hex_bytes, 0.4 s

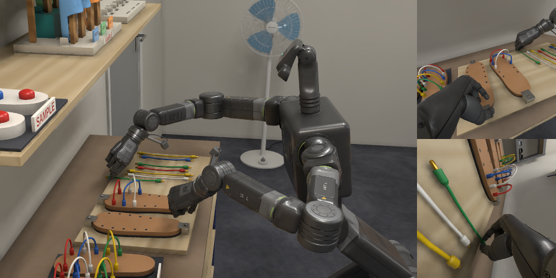R -304 877 1854, -57 82 5, -9 0 -100, 1, tips 15 35 124, 16 57 126, 7 45 64, -10 42 57, -22 41 51. L -46 824 1523, 4 88 47, 100 0 -10, 10, tips 15 -29 124, 15 -64 125, 6 -43 74, -10 -40 66, -21 -39 60. Base. Camera 911, 1 37 93, 100 -3 0

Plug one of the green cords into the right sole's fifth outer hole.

6FF7FE98980481F7FBFFF8037F78008008028018018017EC8008008008008008007FD8037FE800800800E5F800800800800800800800800800800800800800800800800800800
